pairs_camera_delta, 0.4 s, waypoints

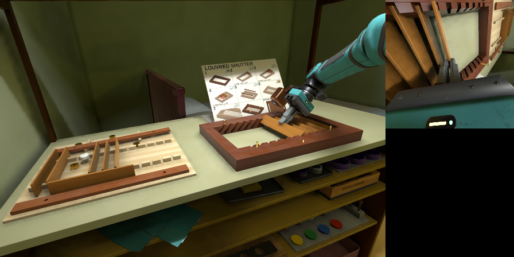R 355 -26 795, -62 78 8, -72 -53 -44, 5. Base. Camera 346, -7 -93 -37

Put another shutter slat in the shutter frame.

position x=-12 y=+15 z=+2 rotation rx=+0.0 ry=+0.1 rz=+0.0 grip=-5 | base forward=+0 left=+0 turn_left=+0.0
